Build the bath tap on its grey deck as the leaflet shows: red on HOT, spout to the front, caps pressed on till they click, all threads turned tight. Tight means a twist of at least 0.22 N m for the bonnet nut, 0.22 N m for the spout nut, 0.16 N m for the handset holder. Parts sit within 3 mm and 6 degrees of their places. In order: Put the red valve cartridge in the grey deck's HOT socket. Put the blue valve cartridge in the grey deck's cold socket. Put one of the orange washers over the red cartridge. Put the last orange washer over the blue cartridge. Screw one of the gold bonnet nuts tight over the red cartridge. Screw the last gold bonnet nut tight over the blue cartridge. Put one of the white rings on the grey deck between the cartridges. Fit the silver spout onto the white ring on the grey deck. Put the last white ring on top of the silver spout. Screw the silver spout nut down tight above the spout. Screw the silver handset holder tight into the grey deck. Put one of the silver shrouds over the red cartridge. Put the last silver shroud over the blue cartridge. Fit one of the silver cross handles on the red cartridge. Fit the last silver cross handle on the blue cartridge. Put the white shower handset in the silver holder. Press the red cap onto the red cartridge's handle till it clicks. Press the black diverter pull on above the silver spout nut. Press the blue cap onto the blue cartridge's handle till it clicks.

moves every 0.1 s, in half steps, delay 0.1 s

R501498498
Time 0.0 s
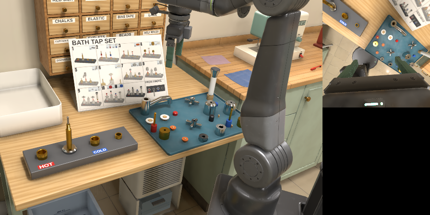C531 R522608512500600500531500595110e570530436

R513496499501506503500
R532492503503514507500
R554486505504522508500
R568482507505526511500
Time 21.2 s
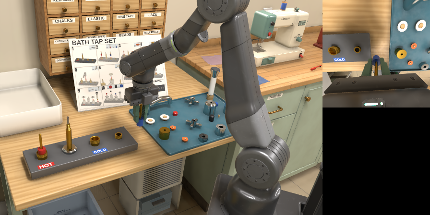C531 R497663499500600500583500556022e542540449

R403498458
R406500458499504502500
R406504458
R412508459501504503500
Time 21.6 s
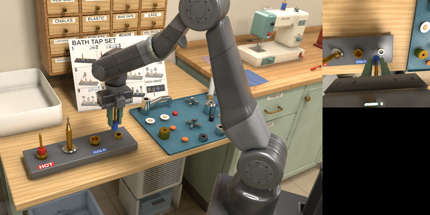C531 R473663488501600500585499553022e532545446

R432512468
R456516480
R480510491
hold
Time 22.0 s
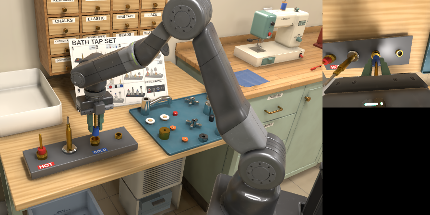C531 R460666482500600500586500552022e522550443

R503498499
hold
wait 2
R503498499
R504498501
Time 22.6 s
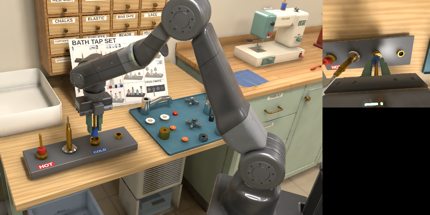C531 R459666482500600500586500552022e522550443

hold
hold
hold
R501510498
R503522499
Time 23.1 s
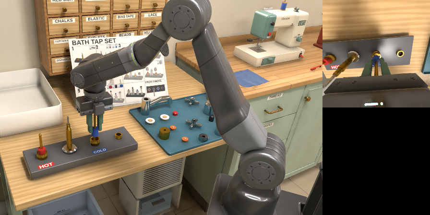C531 R460666483500600500586500552022e522550444

R503528499
R503524499
R501520498500502500500
R501514498
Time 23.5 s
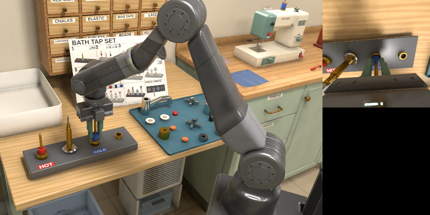C531 R460672483500600500586500552022e519552444

R501508498
hold
hold
R503500499500500500514
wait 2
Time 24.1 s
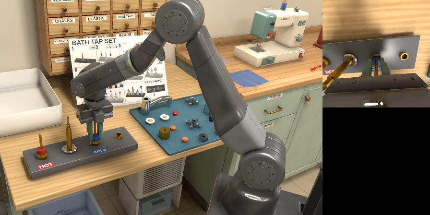C531 R460674483500600500586500551022e518553445

hold
hold
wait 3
R500470500
R500438500
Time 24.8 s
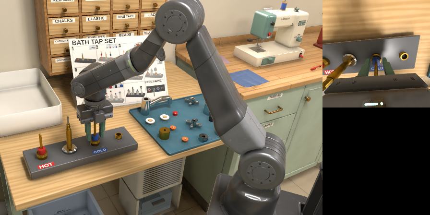C531 R460674483500600500586500551036e518553445

R503412499
R510404500
R541422511
R577452521
